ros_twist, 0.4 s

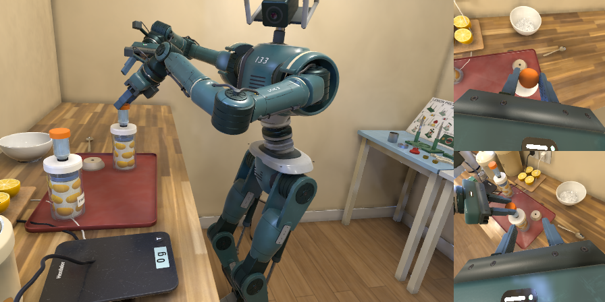R 478 -163 291, 59 50 -64, 65 -76 0, 52. L 527 -35 215, 57 -40 -72, -58 -81 -1, 39. Base. Camera 641 919 432, -42 -84 -35, -91 42 8

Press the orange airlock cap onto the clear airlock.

right_twist: {linear: {x: 0.000, y: 0.000, z: 0.000}, angular: {x: 0.00, y: 0.00, z: 0.00}}
right_gripper: {position: 0.052}
left_twist: {linear: {x: 0.000, y: 0.000, z: -0.011}, angular: {x: 0.01, y: 0.00, z: 0.00}}
left_gripper: {position: 0.029}
cmd_vel: {linear: {x: 0.000, y: 0.000}, angular: {z: 0.000}}
